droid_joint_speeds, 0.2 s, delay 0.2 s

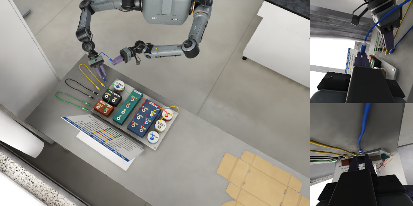R joints -33 62 36 119 -51 2 -117, 461 -406 799, 69 44 -58, -54 84 0, 22. L joints 85 -10 -117 96 38 -56 -14, 428 -322 905, 65 -76 0, 0 -1 -100, 4. Torso joints 216. Base. Camera 1330 -77 2249, -42 2 -91, -4 100 4

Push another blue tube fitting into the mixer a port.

[0.06, 0.02, -0.17, -0.04, 0.10, -0.03, -0.04, 0.77, 0.00, 0.00, 0.00, 0.00, 0.00, 0.00, 0.00, 1.00, 0.000, 0.000, 0.000, 0.00]
